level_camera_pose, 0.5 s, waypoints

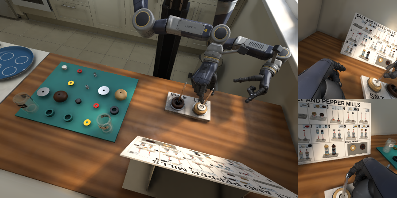R 276 493 369, 31 88 -36, -76 0 -65, 34, tips 15 13 124, 15 80 126, 6 44 74, -10 40 66, -22 39 60. L 458 512 429, -86 50 -10, -11 0 99, 72, tips 15 12 123, 15 -106 124, 6 -44 74, -10 -40 66, -22 -39 59. Base. Camera 1463, 6 82 57, 100 -7 0
R569623342531588464424500435034t500500500i500500500m500500500r500500500l500500500 L614628357414550490489500599072t500500500i500500500m500500500r500500500l500500500 B500500500

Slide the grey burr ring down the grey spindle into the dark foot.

R557601342529588463422500437033 Ll500500501
